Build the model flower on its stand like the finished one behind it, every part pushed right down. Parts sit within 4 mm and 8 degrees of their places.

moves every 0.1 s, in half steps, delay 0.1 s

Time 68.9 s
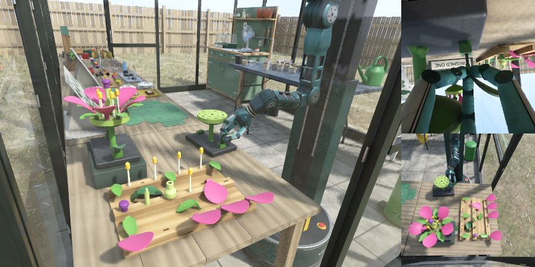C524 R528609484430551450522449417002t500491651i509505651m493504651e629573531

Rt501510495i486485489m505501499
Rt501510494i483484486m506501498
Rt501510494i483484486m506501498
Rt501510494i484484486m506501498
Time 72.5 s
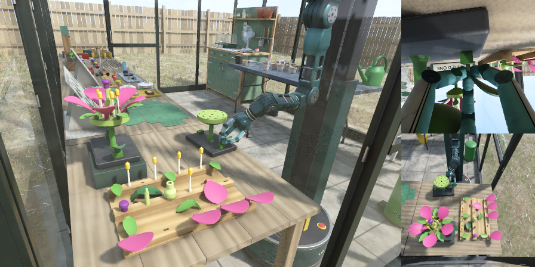C524 R527613483429553454519452415001t500491650i509505651m494504650e627573530

Rt500502499i497498499m503498499
R500500500t500499500i501500500m499500500
R502500501t500499500m499501500
R508500501t500499499i501501499m498501499
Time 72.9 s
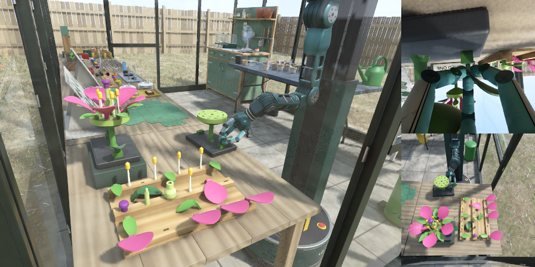C524 R527613483429553454519452415004t500490651i510506652m493504651e627573530

R521496501t500498499i501501499
R535492502t500494500i505503500m494503500
R544486503t500492500m492504501
R542470502503500499500t500493501
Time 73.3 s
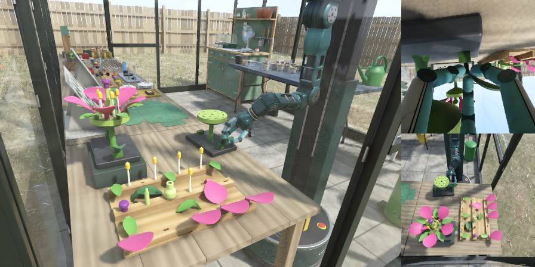C524 R529612484429553454519452415009t500486651i512507651m491505650e630572532

R533452501506500496500t500497501m495503501
R519440494510500491500t500500501i501501500m498501501
R507434486514500486500m500500501
R489436466517500483500
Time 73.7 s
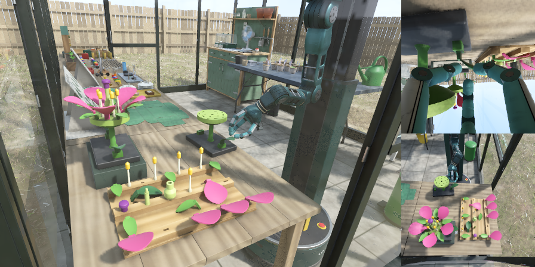C524 R538603484431558457517455413023t500480652i516509652m483510652e631572535

R473444450518498481500
R463456438515498482500
R460468439512498485500
R474480461507498492500
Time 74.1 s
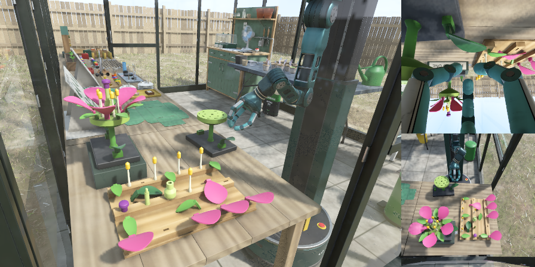C524 R534592475439571464513463408022t500480652i517510652m483510653e615573521

R490492486503500497500
hold
hold
B501500500
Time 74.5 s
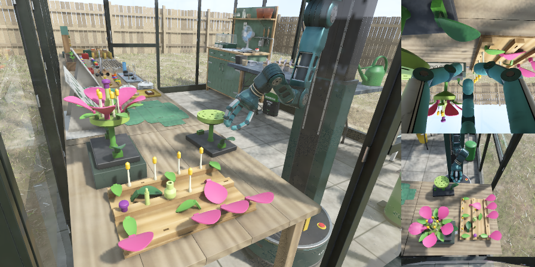C524 R531589470442574466512466407022t500480652i517510652m483510653e608571514

B507500500
B518500500
B531500500
B542500500
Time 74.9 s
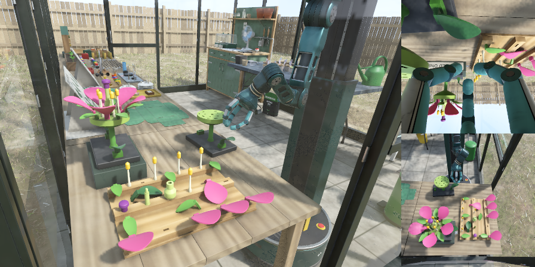C524 R530589469442574466512466407022t500480652i517510652m483510653e606571512

B552500500
B560500499
B564500499
B565500500
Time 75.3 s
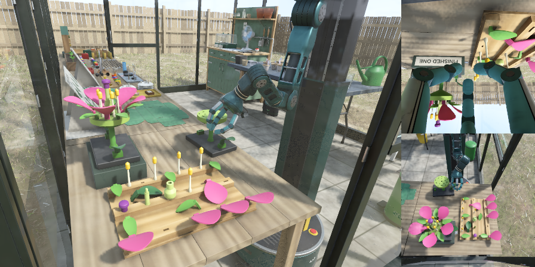C524 R511589457442574466512466407022t500480652i517510652m483510653e588571501

B564500500
B560500500
B553500500
B544500500
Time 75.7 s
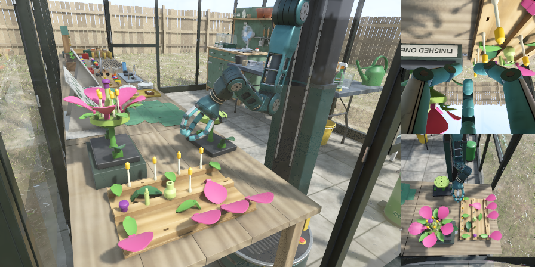C524 R489590441442574466512466407022t500480652i517510652m483510653e566571485

B533500500
B520500500
R505496504 B508500500
hold
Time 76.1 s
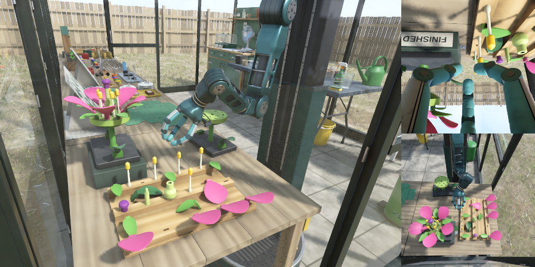C524 R476590433442574466512466407022t500480652i517510652m483510653e554571477

hold
hold
hold
R494502494t500499500i501501500m499500500
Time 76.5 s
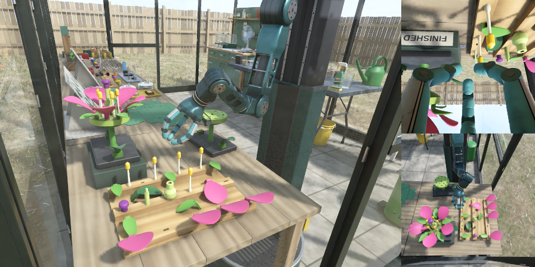C524 R477589433442574466512466407022t500480652i517510652m483510653e554571477

R478498473504498495500t500494500i506503500m495503500
R458494446508496490500
R442498430511498487500
R438510424512498485500
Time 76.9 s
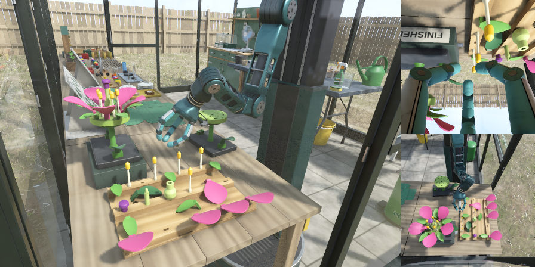C524 R472589428445577467512468406030t500476652i520512652m480512652e548569471

R443522428509498486500
R452532438509500488500
R461540448506500489500
R470544455505500491500
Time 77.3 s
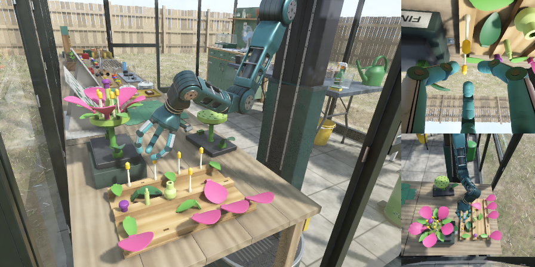C524 R460594413453584473510475404034t500475652i522513652m478513653e534560456

R478540467503500492500
R485530477502500494500
R491516488
hold
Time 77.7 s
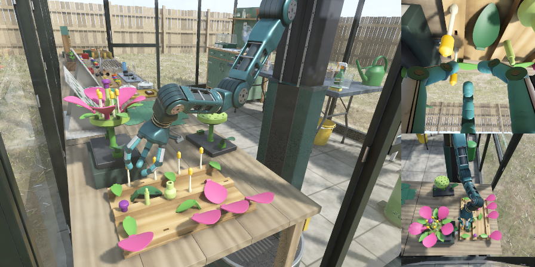C524 R456601405458587476508477403034t500475652i522513652m478513653e527552449

hold
hold
R501510496496498499500
R502518488494498498500
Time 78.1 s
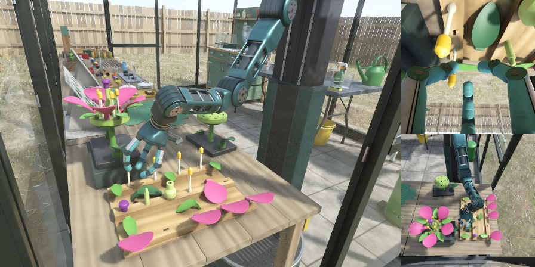C524 R455602404458588476508477403034t500475652i522513652m478513653e527552448

R503526480497498497500
R499530472
R497536473
R495538479
